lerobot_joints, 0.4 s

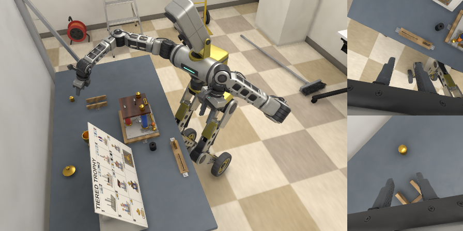R joints 109 63 -112 81 -104 81 79, 520 -491 105, 20 -35 -91, -87 -49 0, 47. L joints 120 73 -73 120 -67 109 37, 333 287 293, 29 -9 -95, -29 -96 0, 42. Torso joints 275. Base. Camera 943 733 1106, -47 -49 -73, -69 72 -4
{"right_j1.pos": 109.2, "right_j2.pos": 62.7, "right_j3.pos": -112.5, "right_j4.pos": 80.8, "right_j5.pos": -104.0, "right_j6.pos": 81.3, "right_j7.pos": 79.2, "right_grip.pos": 43, "left_j1.pos": 120.1, "left_j2.pos": 72.6, "left_j3.pos": -73.1, "left_j4.pos": 120.0, "left_j5.pos": -67.2, "left_j6.pos": 109.3, "left_j7.pos": 36.9, "left_grip.pos": 38, "t1.pos": 274.8, "forward.pos": 0.0, "left.pos": 0.0, "turn_left.pos": 0.0}

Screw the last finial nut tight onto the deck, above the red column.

{"right_j1.pos": 101.2, "right_j2.pos": 58.5, "right_j3.pos": -112.4, "right_j4.pos": 62.4, "right_j5.pos": -106.4, "right_j6.pos": 68.9, "right_j7.pos": 69.2, "right_grip.pos": 43, "left_j1.pos": 120.1, "left_j2.pos": 72.6, "left_j3.pos": -73.1, "left_j4.pos": 120.0, "left_j5.pos": -67.2, "left_j6.pos": 109.3, "left_j7.pos": 36.9, "left_grip.pos": 38, "t1.pos": 274.8, "forward.pos": 0.0, "left.pos": 0.0, "turn_left.pos": 0.0}
